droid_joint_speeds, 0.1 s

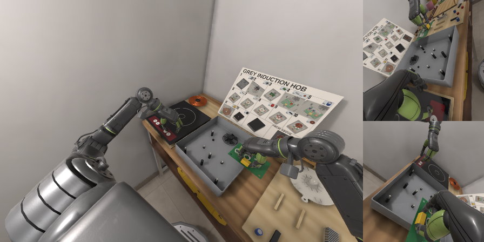R joints 52 25 -45 108 69 -86 -11, 433 -21 137, -1 -1 -100, 27 96 -1, 13, tips 15 27 124, 15 65 125, 6 45 63, -11 43 56, -22 42 51. L joints 15 54 3 105 87 -88 -44, 418 338 110, 4 -2 -100, -48 88 -4, 37, tips 15 -21 124, 23 -73 125, 7 -72 125, -10 -40 66, -22 -39 60. Torso joints 447. Base. Head 35 43. Camera 91 49 572, 60 42 -68, 57 -82 0

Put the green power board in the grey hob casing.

[0.18, -0.62, -0.29, -0.61, -0.33, 0.16, 0.05, 1.00, 0.000, 0.000, 0.000, 0.000, 0.000, 0.000, 0.000, 0.000, 0.000, 0.000, 0.000, 0.000, 0.000, 0.000, 0.000, 0.00, 0.00, 0.00, 0.01, 0.00, 0.00, 0.01, 0.62, 0.000, 0.000, 0.000, 0.000, 0.000, 0.000, 0.000, 0.000, 0.000, 0.000, 0.000, 0.000, 0.000, 0.000, 0.000, 0.000, 0.000, 0.000, 0.00, 0.00, 0.00]
